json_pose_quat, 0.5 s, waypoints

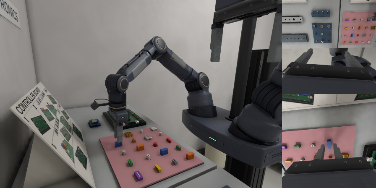R 574 -49 42, 0 0 -100, 10 -99 0, 29. L 392 290 358, 0 0 -100, 0 -100 0, 110. Base. Camera 686 510 347, -35 -91 -21, -94 35 1
{"right": {"position": [0.574, -0.049, 0.042], "rotation": [0.001, 0.999, 0.052, 0.002], "gripper": 0.029}, "left": {"position": [0.392, 0.290, 0.358], "rotation": [0.000, 1.000, 0.000, -0.001], "gripper": 0.110}, "base": [0.000, 0.000, 0.000]}

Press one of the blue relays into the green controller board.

{"right": {"position": [0.574, -0.050, 0.020], "rotation": [-0.002, 0.999, 0.048, -0.002]}, "left": {"position": [0.392, 0.291, 0.358]}}
